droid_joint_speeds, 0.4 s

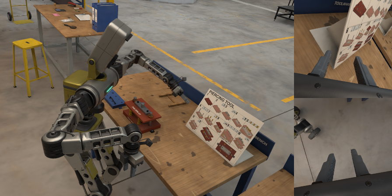R joints 114 77 -106 113 -83 94 -25, 374 -360 192, 0 0 -100, 87 -50 0, 35. L joints 93 88 -108 108 -106 19 43, 515 392 160, 81 -23 -54, 2 -91 42, 50. Torso joints 416. Base. Camera 596 -1104 1032, -20 83 -51, 95 30 10

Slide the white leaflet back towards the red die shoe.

[0.00, 0.00, 0.00, 0.00, 0.00, 0.00, 0.00, 0.68, -0.12, -0.07, 0.06, -0.33, 1.88, -0.15, -2.02, 0.54, 0.000, 0.000, 0.000, 0.000]
